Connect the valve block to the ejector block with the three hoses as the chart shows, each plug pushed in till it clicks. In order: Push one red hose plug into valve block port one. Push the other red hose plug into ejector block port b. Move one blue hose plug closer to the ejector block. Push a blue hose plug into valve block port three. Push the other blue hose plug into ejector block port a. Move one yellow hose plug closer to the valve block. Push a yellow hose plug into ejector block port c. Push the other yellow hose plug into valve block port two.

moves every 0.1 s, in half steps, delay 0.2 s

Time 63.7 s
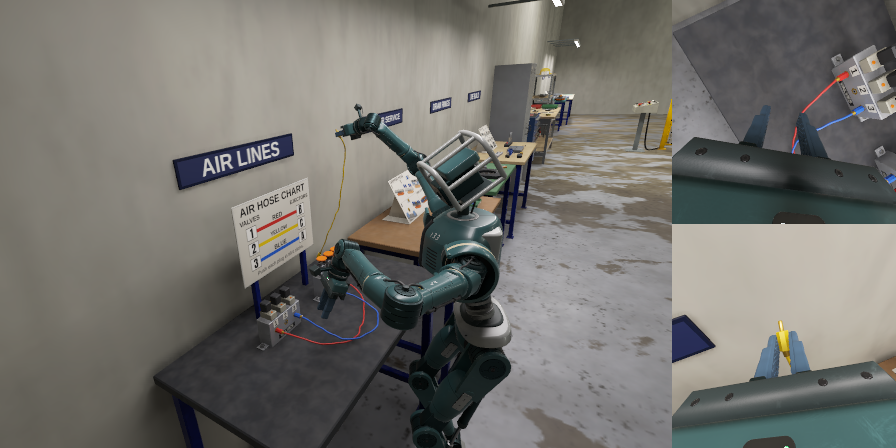C521 R503558679430526567570501572015e590598660 L479670490461591489472500596038e529624427

R565492446504470504500e527546524
R563494449504470504500e525540520
R557494452504472504500e525534514
R550494459503476503500e515526511
R538496467501482501500
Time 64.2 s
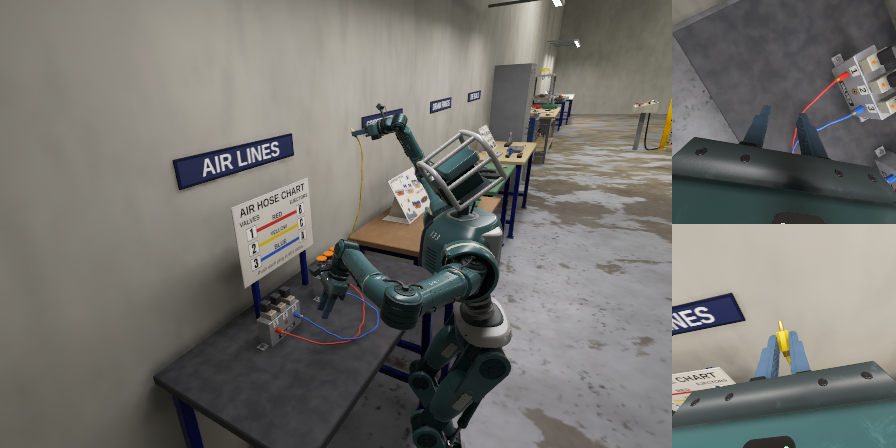C521 R520557665414519547548501588015e599609666 L479670490461591488472500596038e529623427

R527498476501486501500
R515498487
hold
R500500500
hold
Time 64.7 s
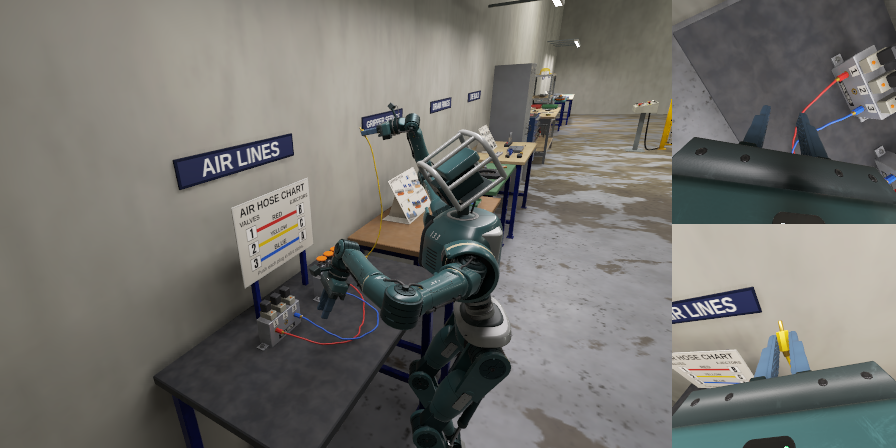C521 R526556660409518538539500592015e601612667 L479670490461591488472500596038e529624427

hold
hold
R499518480498494496500
R498536458498488490500
R497556435498482485500
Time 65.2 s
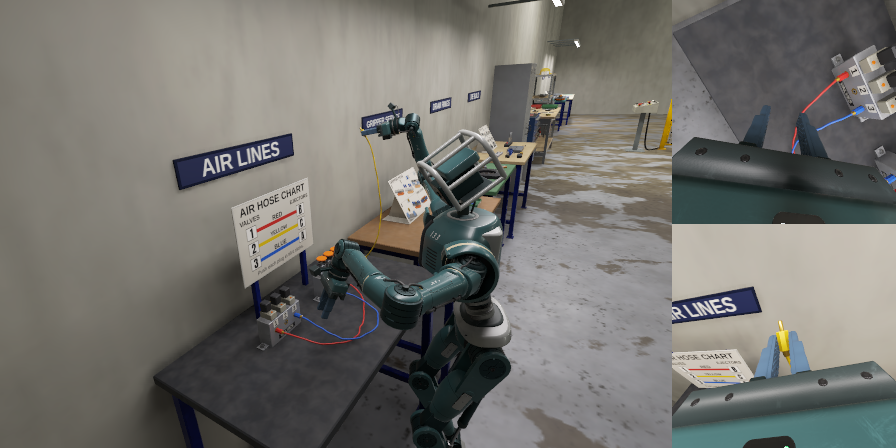C521 R526557658409519537537500593015e601612667 L479670490461591488472500596038e529624427

R496570418496478480500
R494578411495476479500
R494582411493476478500
R493584413493476478500
R492584417495476479500e500504500
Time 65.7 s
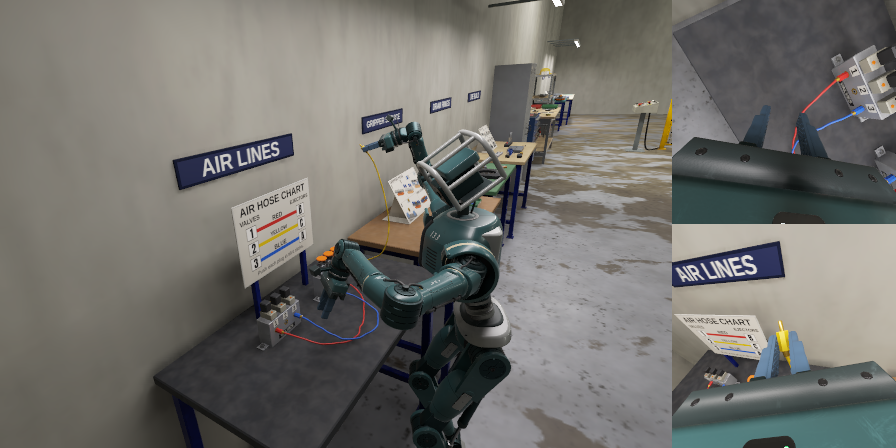C521 R525575638408534519519498598015e600614668 L479670490461591488472500596038e529624427

R489586420496476478500
R488586421496480478500
R484588426498488479500
R484588431499496480500
R481588434499498480500
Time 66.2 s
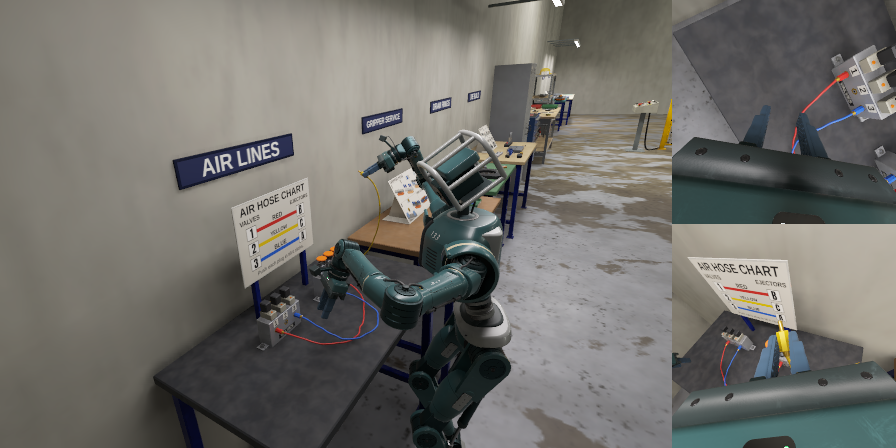C521 R521598617414552502502500600015e598615667 L479670490461591488472500596038e529624427

R480590436499498480500e463476488
R479592440499498480500e458474484
R477592442500500479500
R475594445500500479500
R473596443499498480500
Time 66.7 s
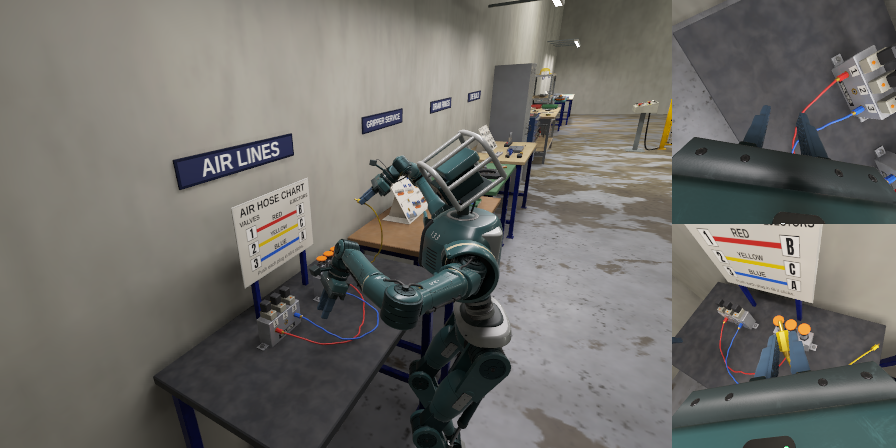C521 R516621600425566501501500600015e587609664 L479670490461591488472500596038e529623427

R473596443499498480500
R473594443499500480500e425488464
R472592445500500479500e423490460
R473592443499498480500e423500457
R472594445498496482500e424514458
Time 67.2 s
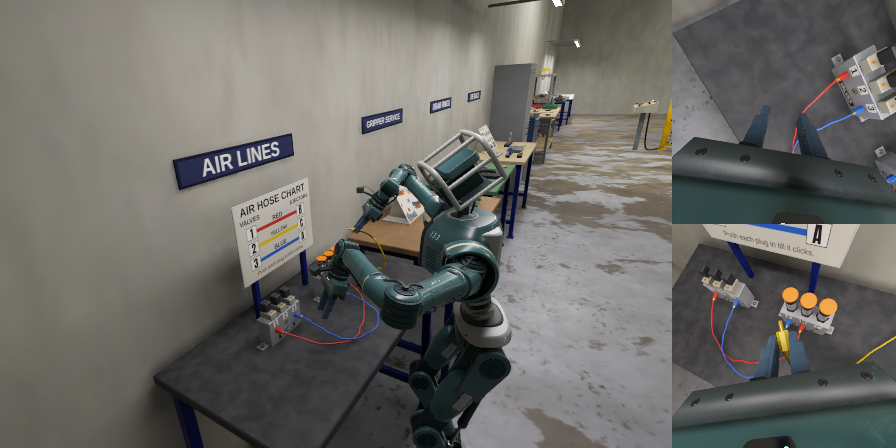C521 R508646586439579501501500600015e567606656 L479670490461591488472500596038e529624427

R473592446499492486500e429522457
R472590445501488487500e431528457
R470590443501486490500e436532455
R469590445501486490500e440538453
R468592444501486490500e441542449
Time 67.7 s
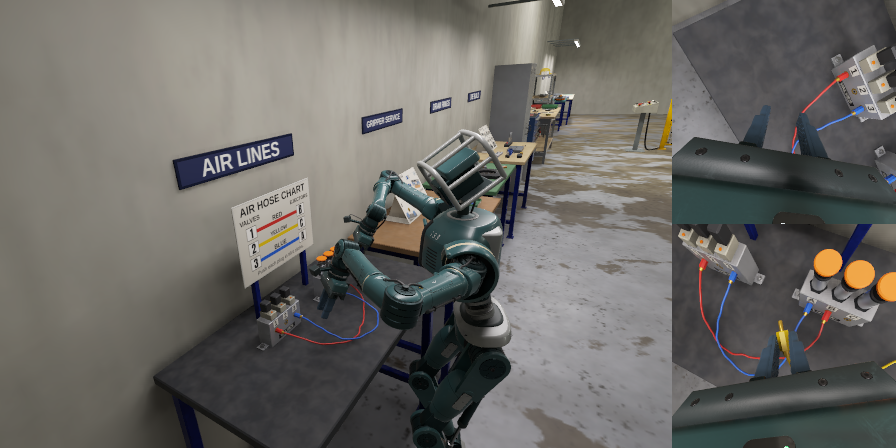C521 R500670571450587497493499600015e548611644 L479670490461591488472500596038e529623427

R466590445500486492500e447546449
R468590446500484492500
R469590445500484492500
R469588448500486492500
R474582457501488493500
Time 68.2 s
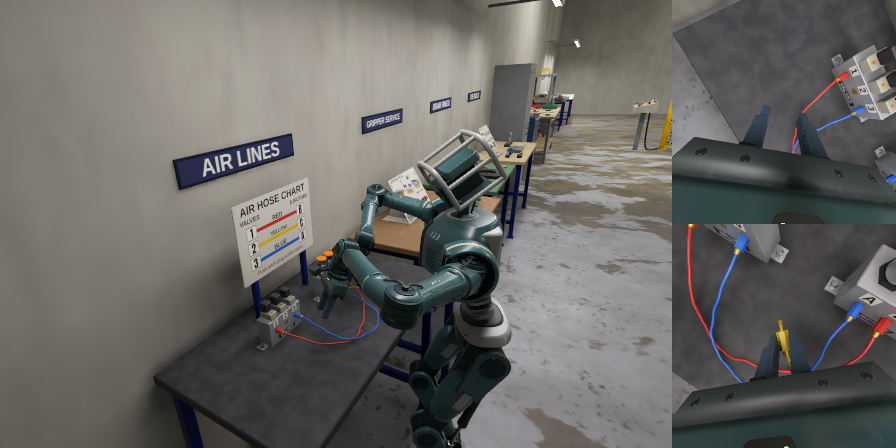C521 R492695557459591492480500598015e534624630 L479670490461591488472500596038e529623427

R480578468500490494500
R488562484e487536475
R494548492e494522486
R497530497
R500518500
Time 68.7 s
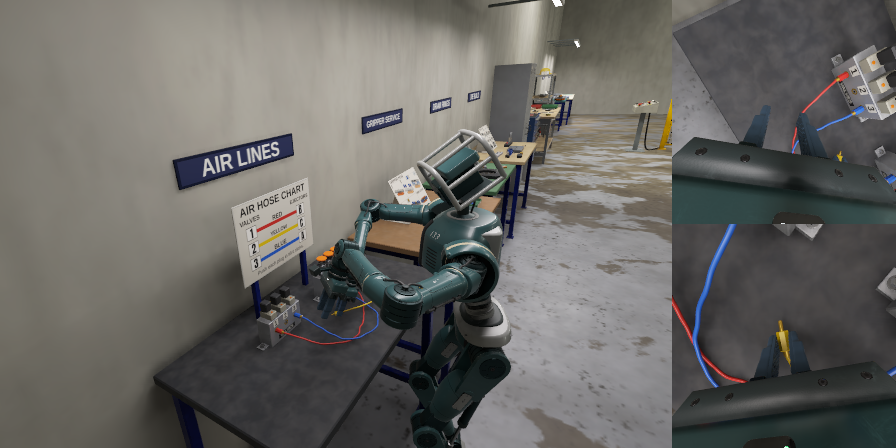C521 R487713550464593490474500596015e529635621 L479670490461591488472500596038e529623427

R499506501
hold
hold
hold
R500498500500500500523
hold
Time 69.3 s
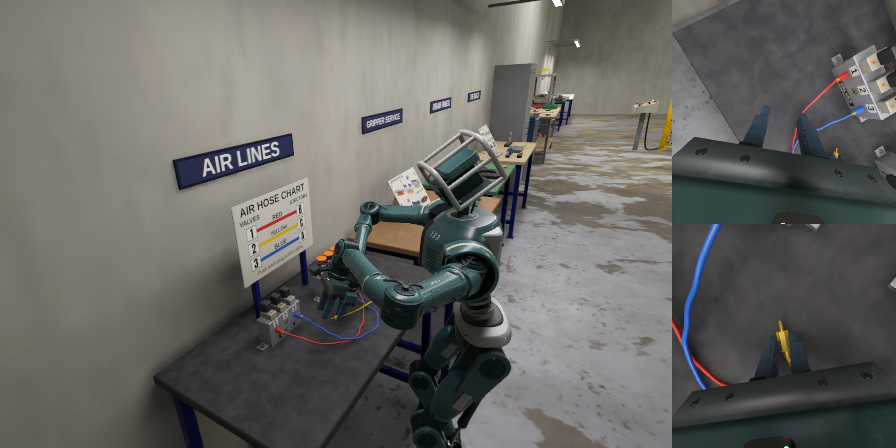C521 R487716550463593490474500596015e529636620 L479670490461591488472500596038e529624427

hold
hold
hold
hold
R504488501 L500502506
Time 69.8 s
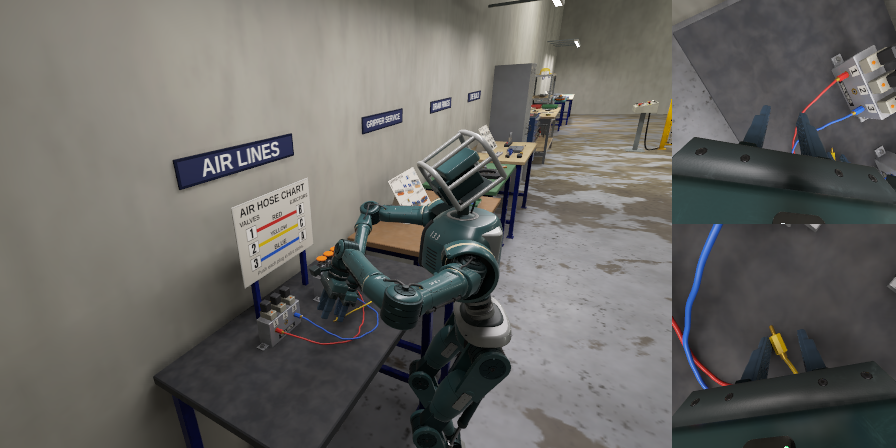C521 R487715549463593490474500596038e529636620 L479670490461591488472500596038e529624427

R512468505 L504504514
R520442513500504500500 L508506526
R528420523501510499500 L509510538
R532410537501518499500 L509512543499500501500
R532410548501524501500e529440540 L511514545
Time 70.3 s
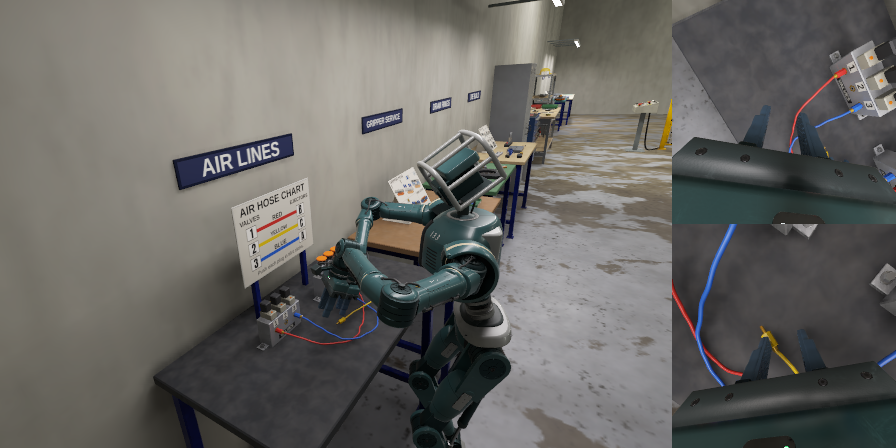C521 R491705552463593491477500597038e531630625 L480672495461591488472500596038e526623430

R534422563501528501500e536448546 L512516543
R541438577501530499500e547458561 L512516543
R544460588501530499500e554474571 L509516543500502503500
R546480598501530499500e560486571 L509518543
R546494601501530499500e566498570 L511520542
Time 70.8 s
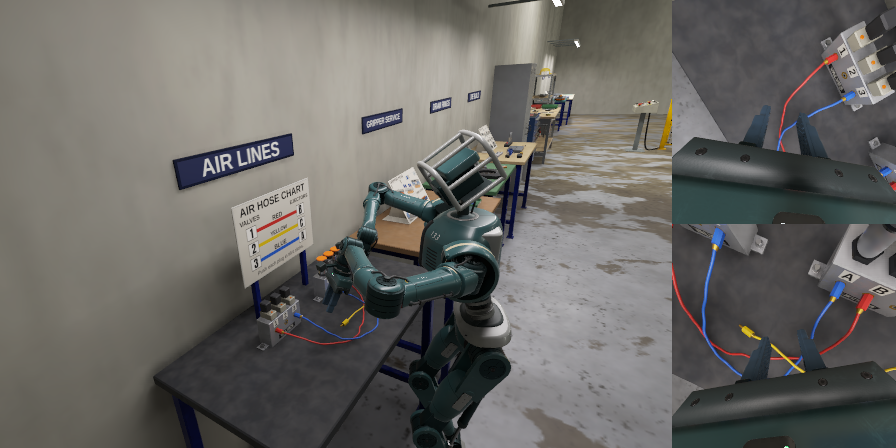C521 R501686569462592500501500600038e542618639 L482676506460591488472500596038e519624439

R546500601501530501500e571504570 L509520543
R545504603501530501500e578510568 L509520543
R539506603501530499500e582518564 L511520542499500501500
R531508606501530499500e588522558 L510522539
R522510609501530499500e589524548 L509524541
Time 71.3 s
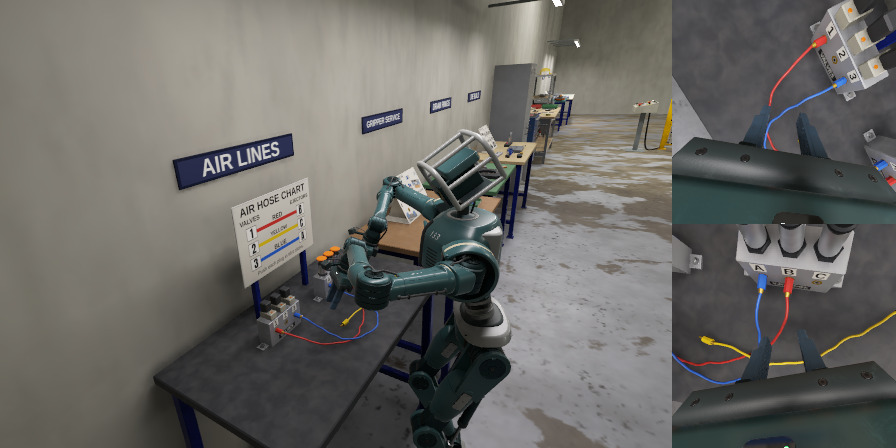C521 R513686595463592510527500596038e561620657 L485681518459590488472500596038e513625450

R514514607503528500500e584526541 L509524541
R507516606501528501500e579528532 L510524539501502501500
R502518607500530500500 L508524539
R497518608500530500500 L509526538500500503500
R492520607503530500500 L509526538499500501500
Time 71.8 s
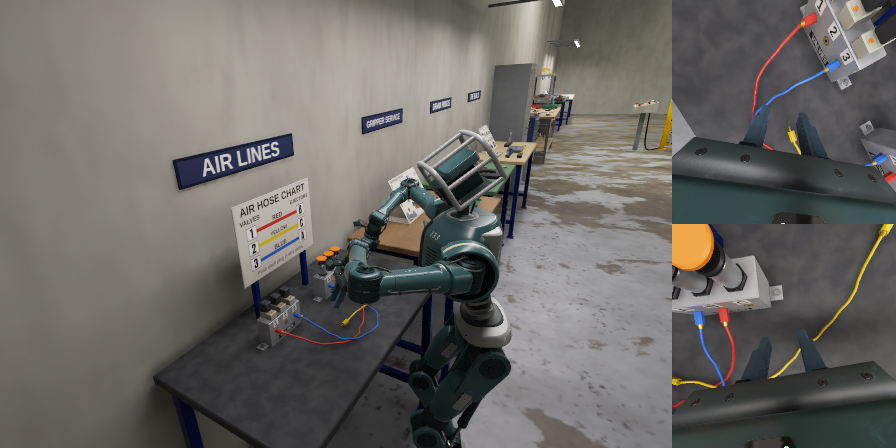C521 R516690624467592520551500586038e584627668 L487687528458590488473500596038e510628460

R488520608503530500500 L509528538
R487520607501530501500 L509528538
R484520607501528501500 L509528538
R482522606501528501500 L509528538500500503500e495510541
R481522604500530500500e496500499 L507530536
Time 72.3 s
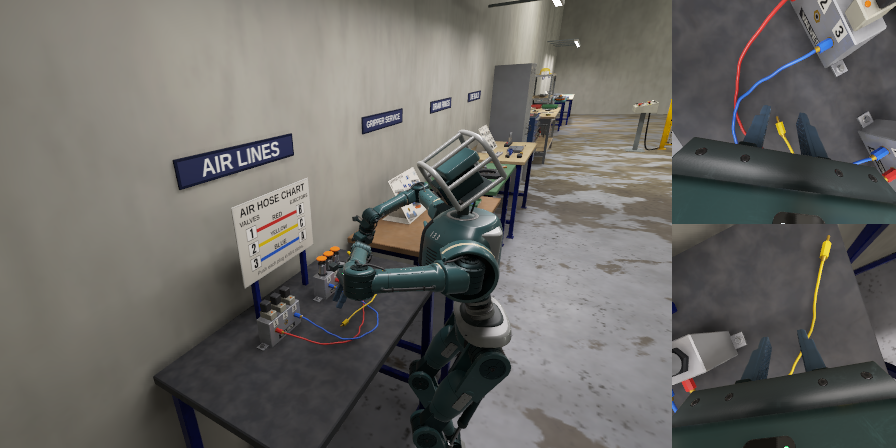C521 R513695652473592528572500569038e594632670 L490694538458590488473500596038e507632471

R478524604500530500500e486494498 L507528536
R477524603501528501500 L507530536500502500500
R478522596503526500500 L507530534
R481518580501524501500 L507524528
R485514562501518501500 L505518521
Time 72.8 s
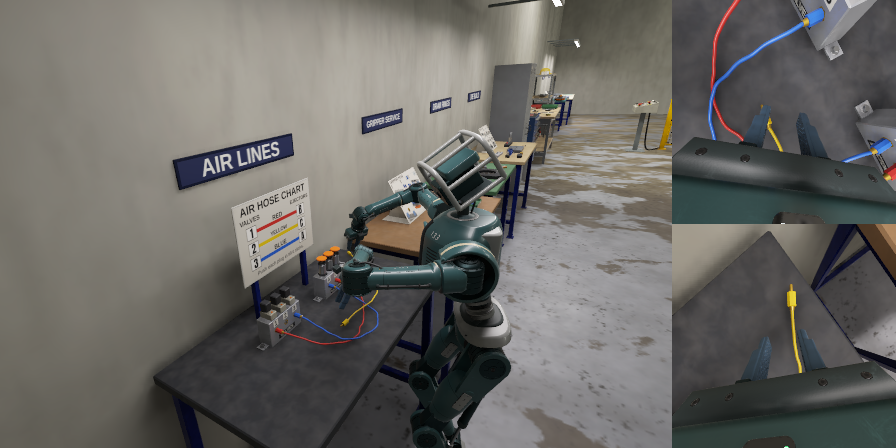C521 R508701679481592534587500549038e590632670 L492702547456589487473501596038e507636482

R488510543501512501500 L505514515
R493506523500508500500 L502508510500500503500
R496502510
hold
hold
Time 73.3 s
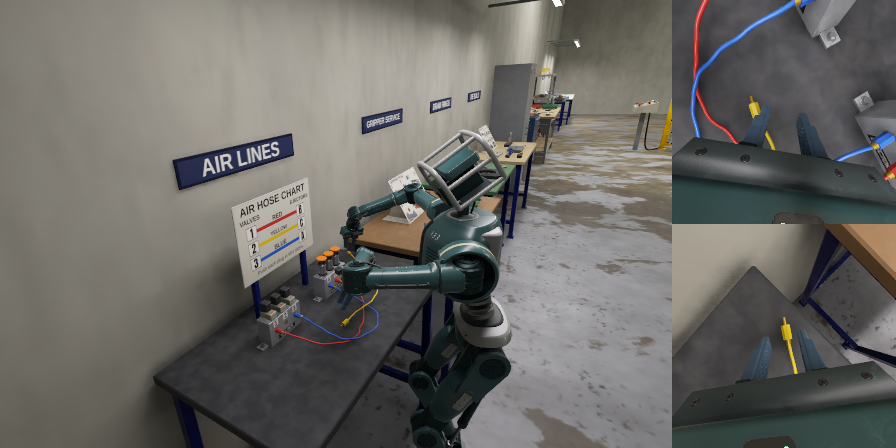C521 R506703689485592536592500539038e586632669 L493705551455589487473500596038e507638486

hold
R500506503 L503502494500492500500
R500512503 L505506491500484500500
R499518504 L509510487501476499500
R499522504 L512512484501472499500
R499524504 L512512481500468500500
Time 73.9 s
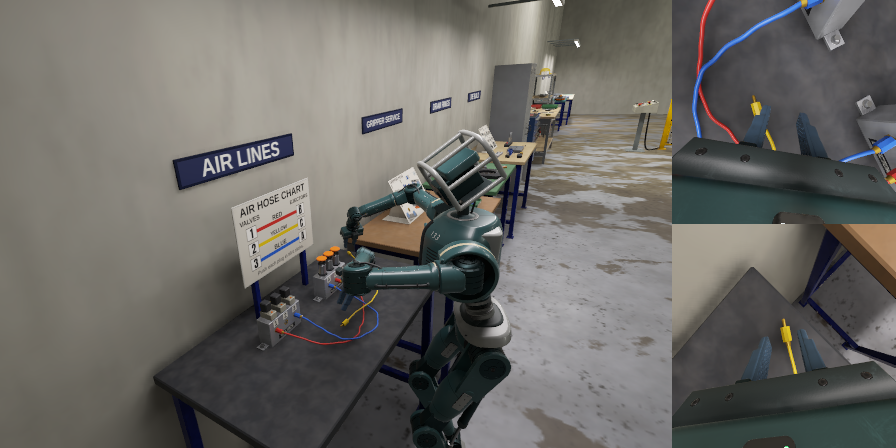C521 R506705690485592536592500539038e585633669 L494706550456589484466500594038e507640486

R499526504503500500500 L513512482500468500500
R499524504 L512512484500468500500
R500524503 L510514482500468500500
R501526501 L509520481500470500500
R501526499 L508526480500474500500
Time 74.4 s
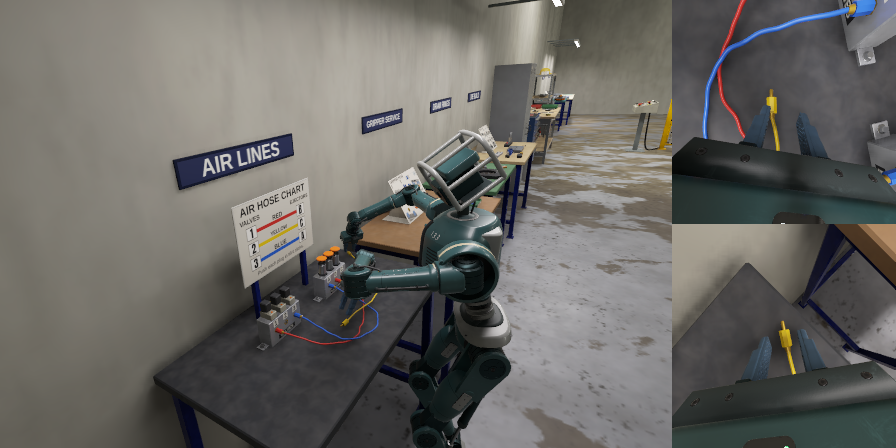C521 R505711691485591537592499539038e583634668 L497709545463589473441500581038e507644487

R501520499 L499534480500484500500
R500514500 L492538482
R500508500 L491530489
R500506500 L494518495500500500500
hold
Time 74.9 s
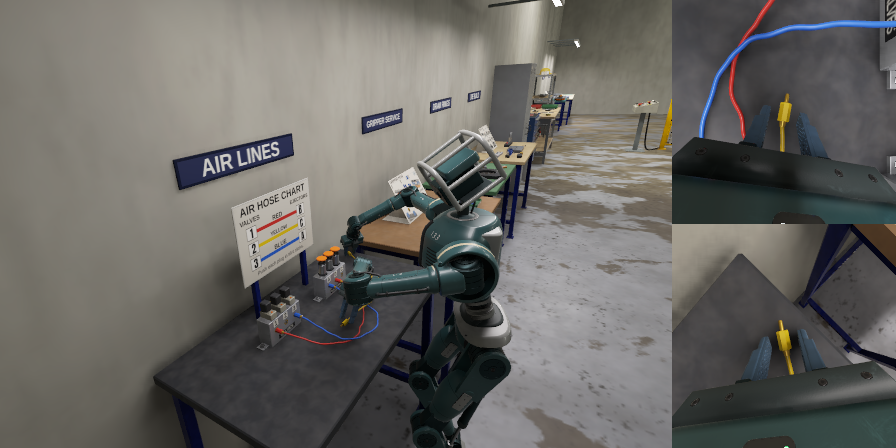C521 R505716691485591538592499539037e582636668 L497717540468589467429500570038e508649486

hold
R500506500499500499463 L499508499500500500462
hold
hold
hold
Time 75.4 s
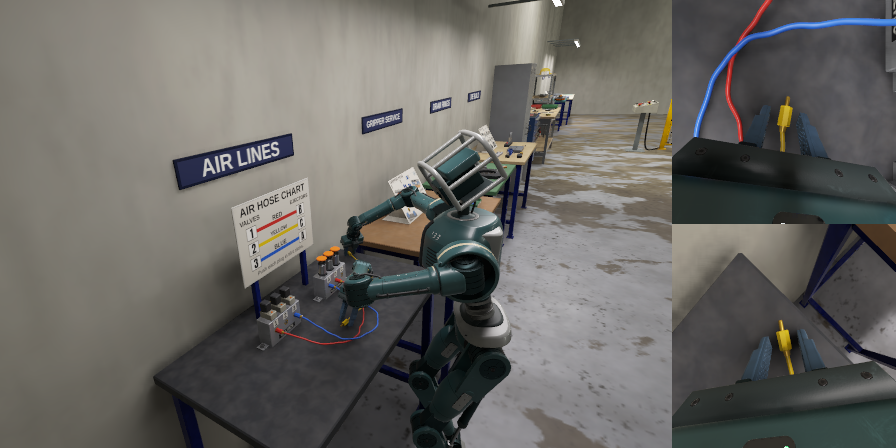C521 R505716691484591537592501539028e582636668 L497718540468589466429501570031e508649486

hold
hold
R503494503e501492499 L494498503501506501500
R501472501501496499500e511488502 L494484503501514501500
R498444490500490500500e523484505 L494462500500522500500
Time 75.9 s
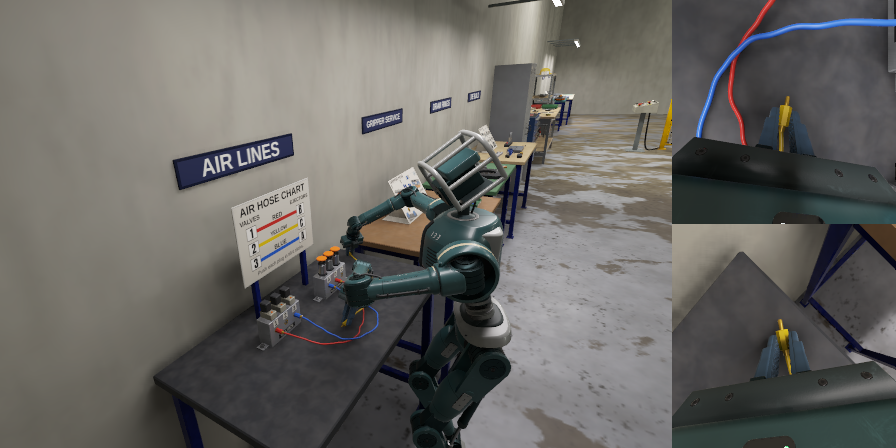C521 R505716691485592537592500539015e582635668 L497718540468589467430501571015e508649486

R501422472500486500500e530480506 L491442498500530500500
R502418450500484500500 L486434495500536500500
R505430432500484500500 L481436491500536500500
R507442420500484500500 L474440487500536497500
R509446416500484500500 L469440483499538499500
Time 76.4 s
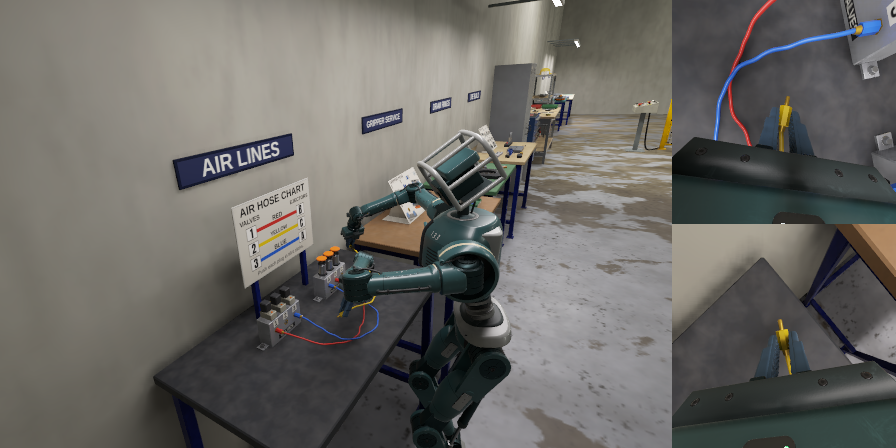C521 R506699681480591535587500550015e589631669 L494704539460589477451500587015e507639478

R507450415500484500500 L466444480500538500500e507454444
R508454410500484500500e499488499 L465446479500538500500
R508462408500486500500 L462452476500536500500
R508470405500484500500 L458454475500536500500
R509486403499484499500 L455468470500536500500
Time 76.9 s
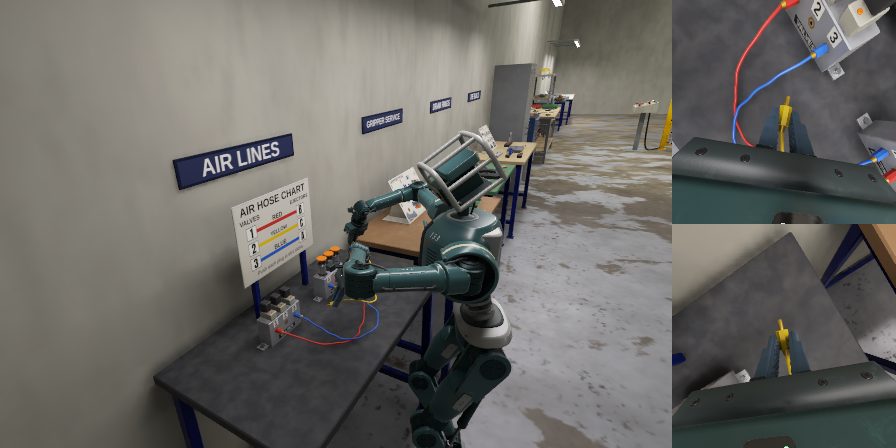C521 R508686658475591533579500561015e591629669 L485690534455589492483500599015e509628464

R509496403499484499500 L449482467500538500500
R509510400500484500500 L449502467500538500500
R509520400500484500500e450486487 L450522468500538500500
R511532405499484499500e444486482 L456538471500538500500
R511540407499484499500e438494479 L460546472500538500500
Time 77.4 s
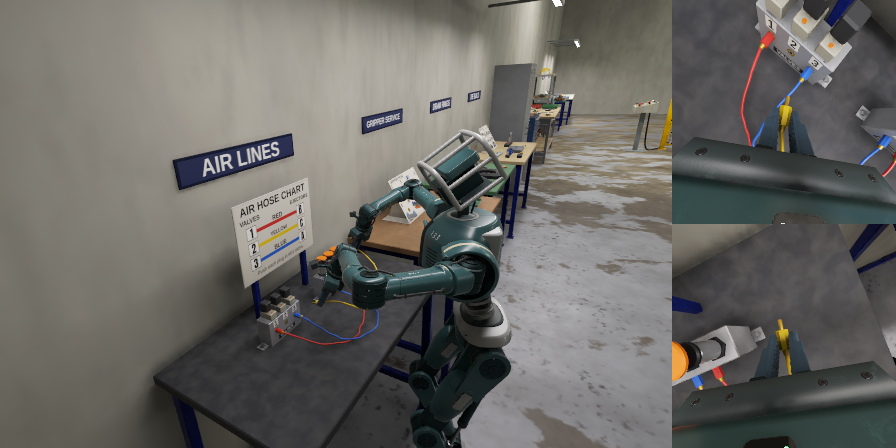C521 R510686633470591529569500572015e581626667 L472687526455589508517500599015e513628449

R510546412500484500500e435500476 L465550476500538500500
R508548410499484501500e428502467 L465550479500538500500
R503548422499484501500 L462550485500532500500
R491546438499488499500 L457544494500526500500
R478538464499492499500 L456532506500518500500
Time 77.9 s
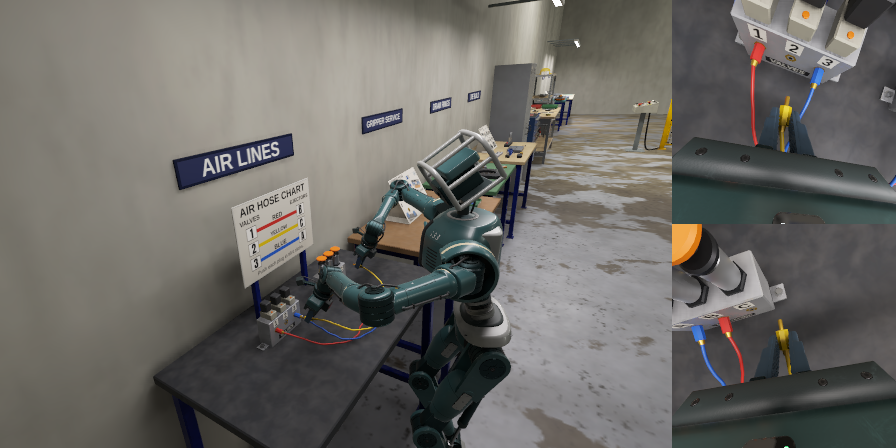C521 R512698610466591525558499581015e564626660 L462700520460589522548500588015e516635442

R471528493 L460524515
R475518510 L470516516
R482508511 L484508512
R492502506 L492502506
hold
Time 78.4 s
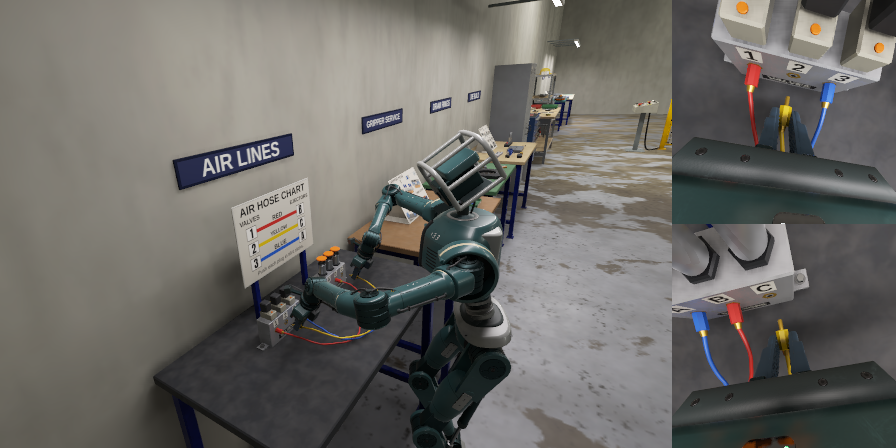C521 R507704607466591523555499583015e558629656 L453706522463589525555500584015e514639447

hold
R500500500
hold
R490500502 L496500504
R472502507 L486502512
R465502509 L480502517499500501500
R472500510 L481502515
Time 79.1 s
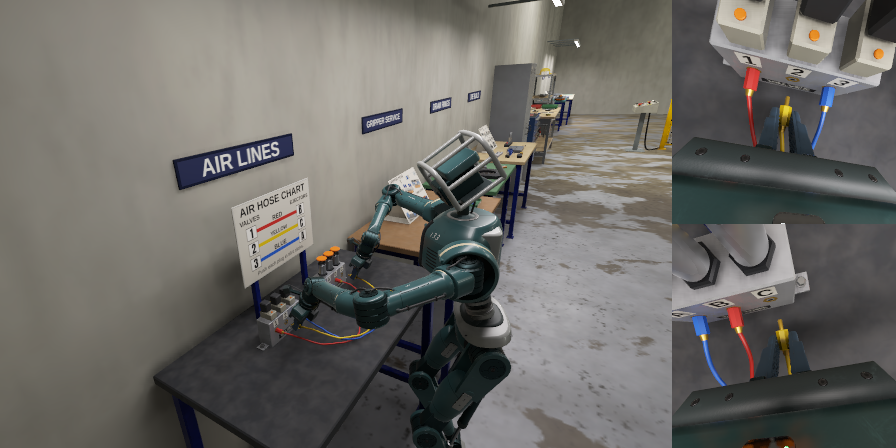C521 R505704607466591523555500583015e557629656 L452706523462589525554500584015e513639449

R485500508 L486500509
R489500506499500501500 L489498506501500501500
R489500506 L489498506
R492500506 L490500508
R493500505 L492500506
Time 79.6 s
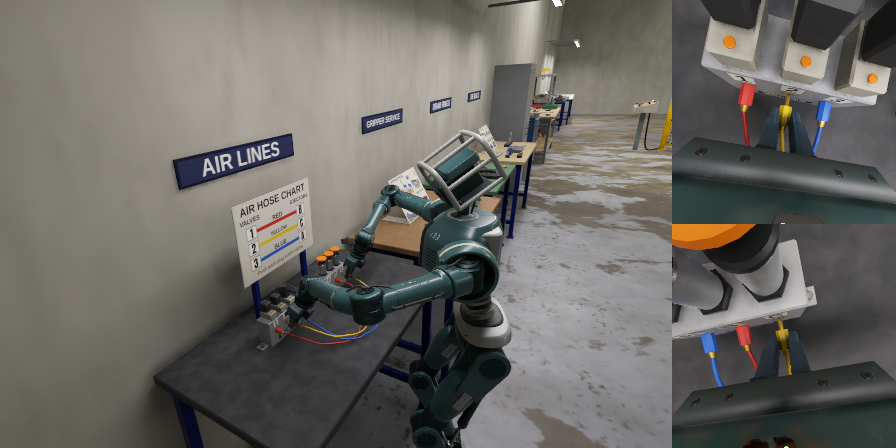C521 R499704610466591523555500583015e557629656 L448706526462589525554500584015e511640453

hold
R494498503
Re499490499
hold
hold
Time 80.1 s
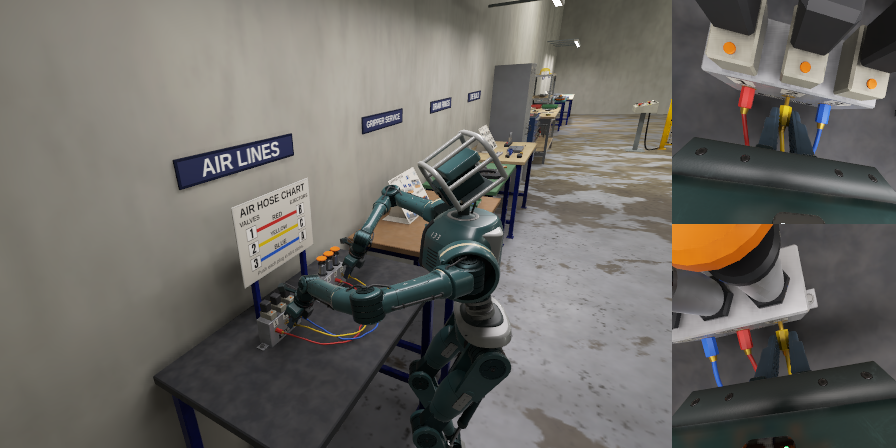C521 R499705610466591522555500583015e557629656 L448706526462589524554500584015e511640454

hold
L499500501
L506500497
hold
L503498497
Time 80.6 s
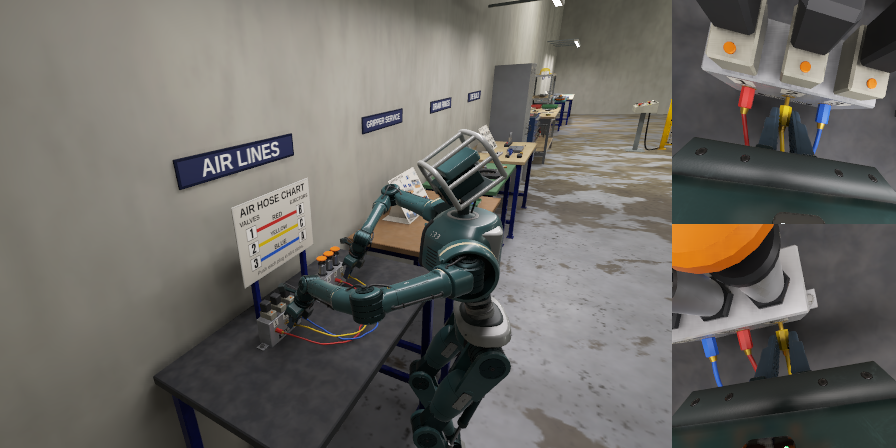C521 R498705610466591522555500583015e557628656 L448706526462589525554500584015e511639453

L497498503
L493498505
L492500506
L493500505
L496500504
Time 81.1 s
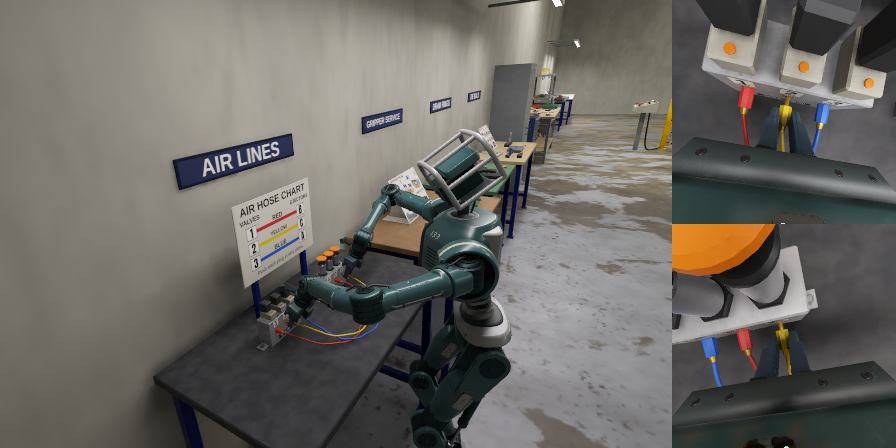C521 R498705610466591522555500583015e556628656 L448706526462589525554500584015e511639453

hold
hold
R489500506 L490500508
R481500512 L481500512
R474500517 L474500517
R473500518 L468500520
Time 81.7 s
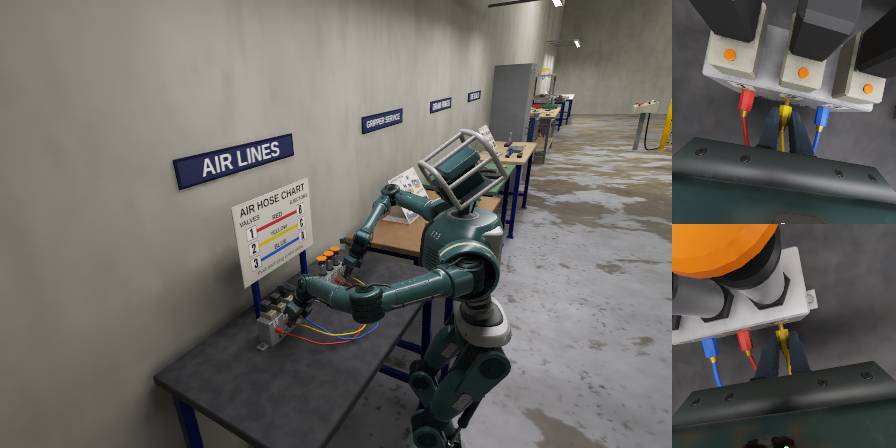C521 R498705611466591522555500583015e556628655 L447706527463590524554500584015e511640455

R470502518 L467500521
R472502516
R488502508 L477500514
R494502503 L486498509
R500500500 L492498506
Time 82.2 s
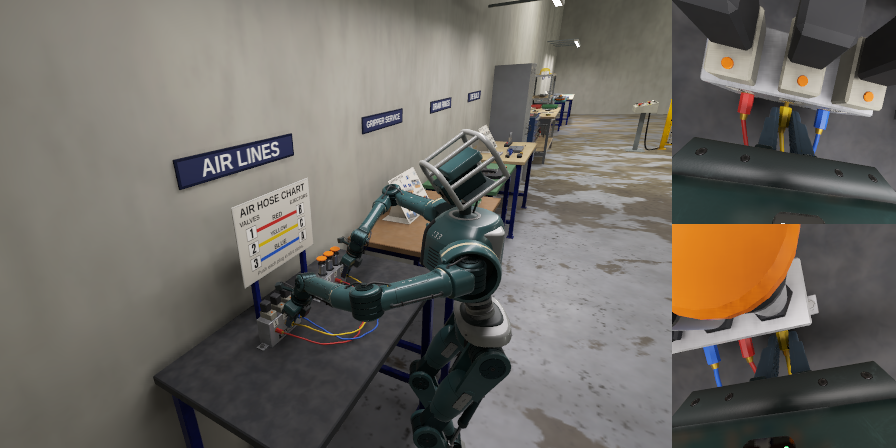C521 R496705612467592522555500583015e556629655 L446706527464590523554500584015e510640457

R506500497 L494498503
L496498504
hold
hold
R504500498501500499523 L503498500
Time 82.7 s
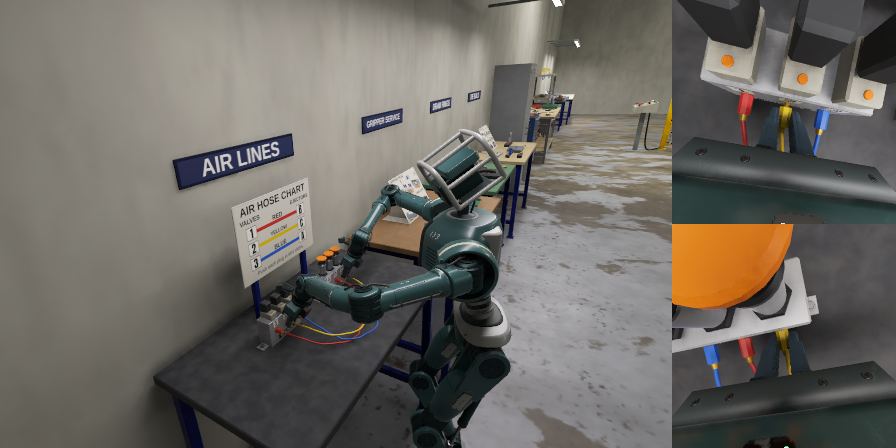C521 R496705612465591523555500583015e557629656 L446706527462589524554500584015e511640455

R506496497 L510498495
R510480492500500500500 L518498489
R517460491 L528498484
R523438486 L525498485
R530424482e517462505 L518500486
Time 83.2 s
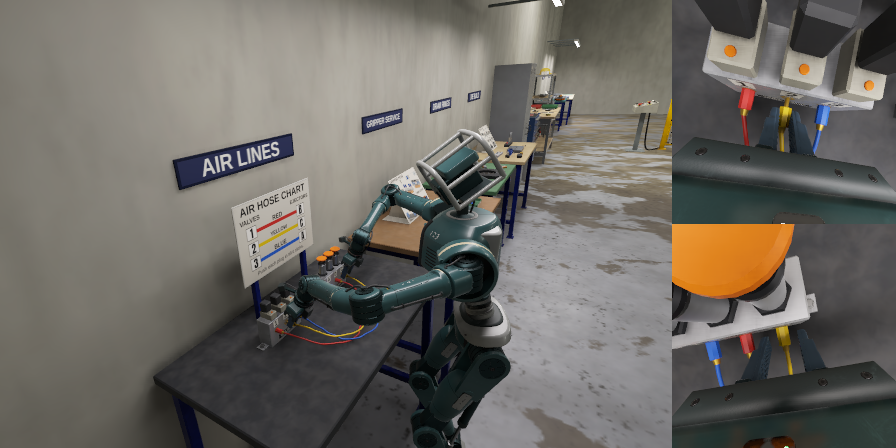C521 R498701610465591523555500583038e557627656 L449706525461589525554500584015e512639451

R537418477500500500500e517458502 L514500491
R540422474e514460499 L511500494
R536432478
R529446483
R522462488
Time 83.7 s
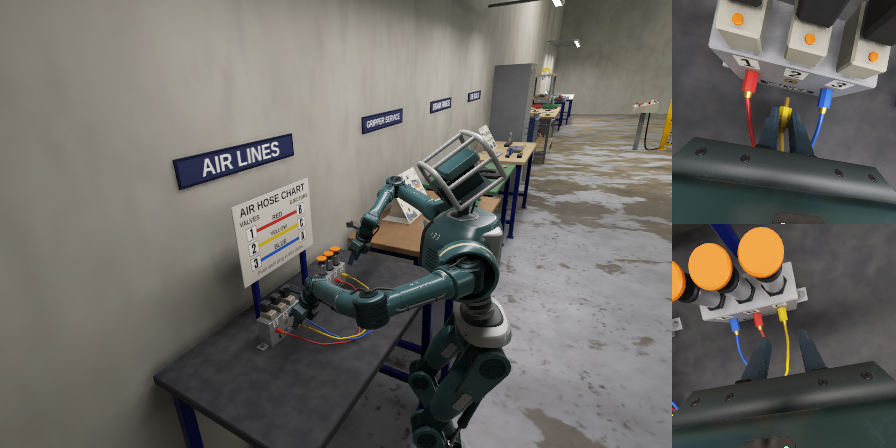C521 R508681604465591522555501583038e562618657 L453706523461589525554500584015e513639448

R514474491 L500500500
R507486495
hold
hold
R500500500501500501500
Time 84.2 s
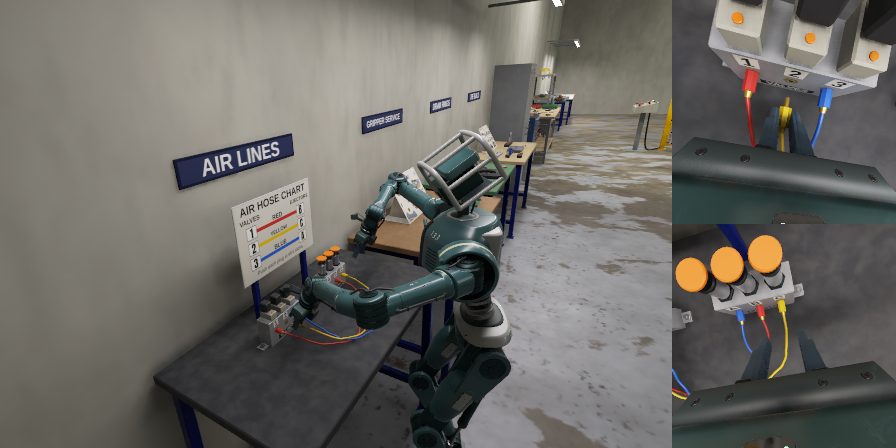C521 R511675602465591522555501583038e563615657 L452706523461589525554500584015e513639448

hold
R500500500500500500500
L499500501
L489502506503500503500
L481504512505500507500e495502512
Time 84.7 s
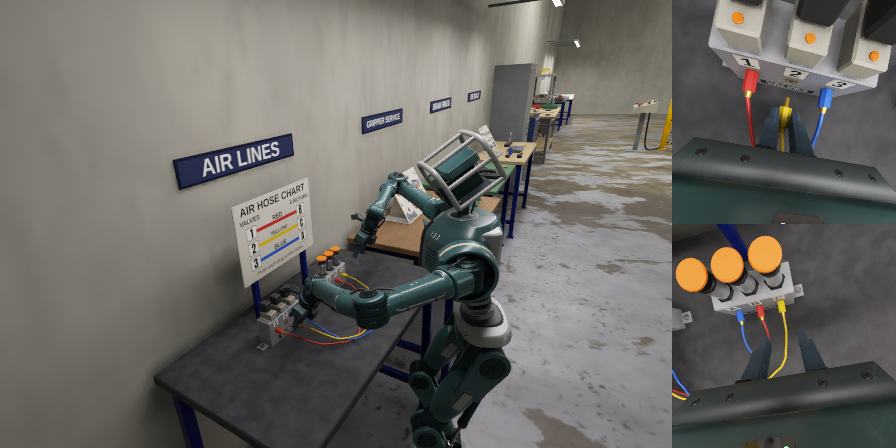C521 R511675602465591523555501583038e563615657 L452706523461589525554500584015e513639448

L479502514e496500510
L484500512e494500516
L488500508501500501500e495500512
L489498506e495498512
R501502499 L490502505e496506510
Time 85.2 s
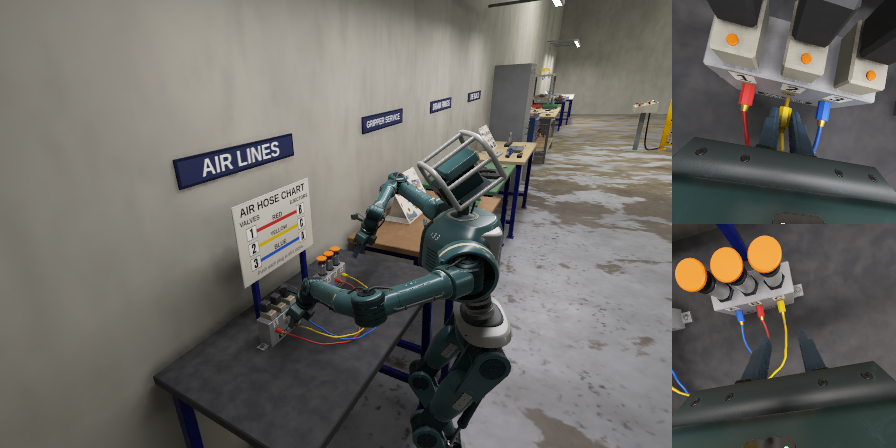C521 R511674602465591523555501583038e563615657 L448706526458587527554500584015e512639451

L492498506e496502507
L494500503
hold
hold
hold
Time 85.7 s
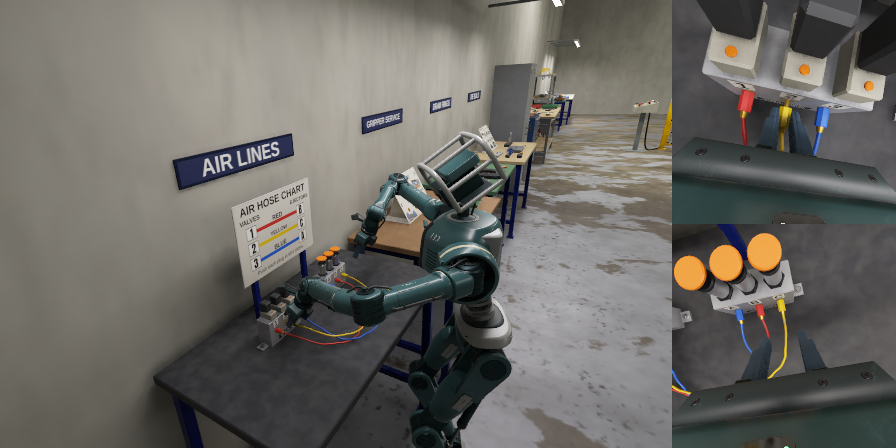C521 R511675602465591523555501583038e563616656 L447706527459587527554500584015e512640452

L489500506
L482500511
L474500517
L470500518500500503500
L468500520
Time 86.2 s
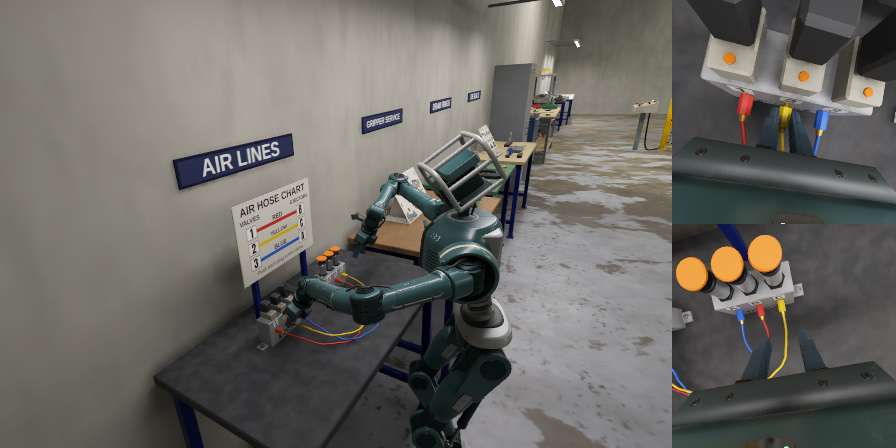C521 R512674602465591523555501583038e563616656 L446706527460588526554500584015e511640454

L470500518
L485498508
L496498502
L501498499
L506496497
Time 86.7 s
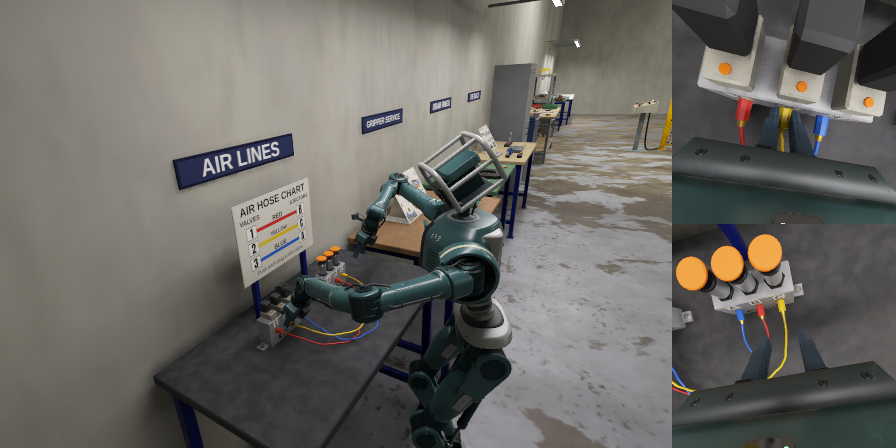C521 R511675602465591523555501583038e563616656 L445707528459588526554500584015e510640456

L506496497
hold
hold
L506496497500500500523
hold
hold
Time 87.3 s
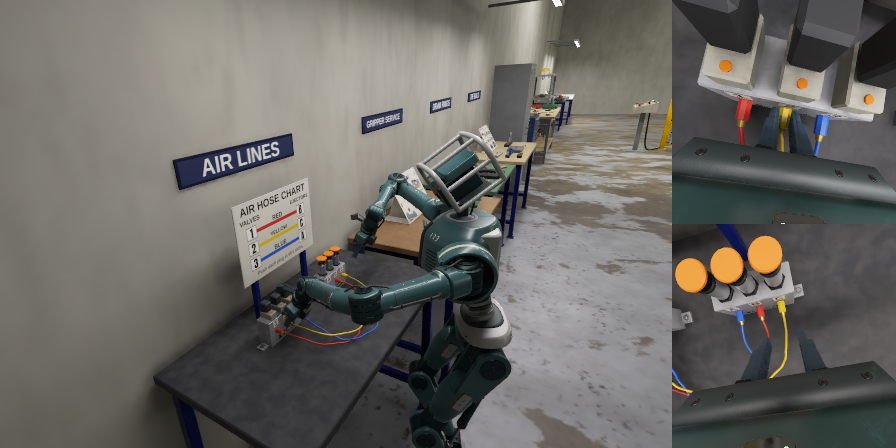C521 R511675602465591523555501583038e563616657 L445707528458587527554500584015e511641454

L501500499
hold
hold
L506490497
L512474492
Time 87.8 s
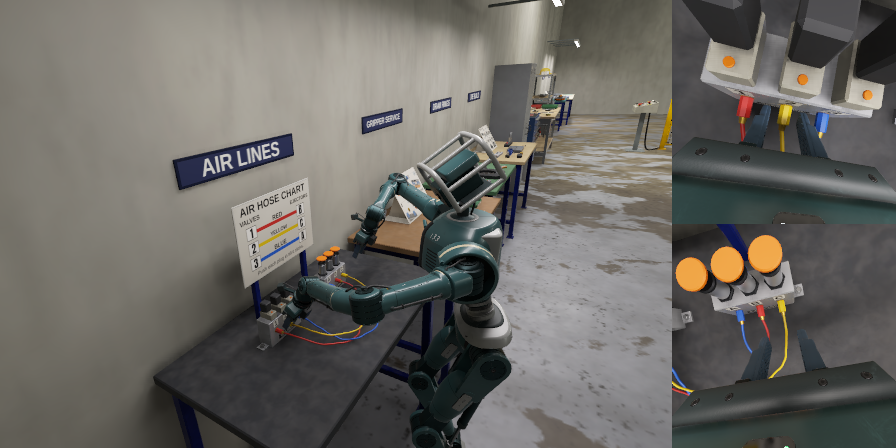C521 R511675602465591523555501583038e563616656 L445706528458587527554500584038e511640454

L521452486
L530434482
L536422478
L538418475
L536428476e522460464
